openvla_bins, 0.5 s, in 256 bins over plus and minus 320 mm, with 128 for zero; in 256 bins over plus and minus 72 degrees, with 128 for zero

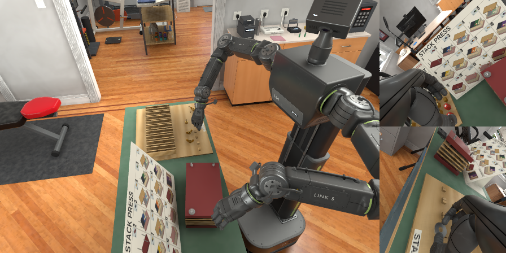R 58 9 1299, 2 74 68, -26 66 -71, 10, tips 15 23 91, 15 54 92, 5 38 54, -9 35 48, -18 35 44. L 109 263 679, 2 73 68, 98 -14 12, 34, tips 12 -16 104, 17 -62 106, 4 -62 105, -11 -63 102, -23 -65 92. Base. Camera 922, -2 -74 -68

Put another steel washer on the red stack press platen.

127 125 120 128 128 128 0 128 128 128 128 128 128 128 128 128 128 128 128 128 128 128 128 128 128 128 128 128 108 128 128 128 128 128 128 128 128 128 128 128 128 128 128 128 128 128 128
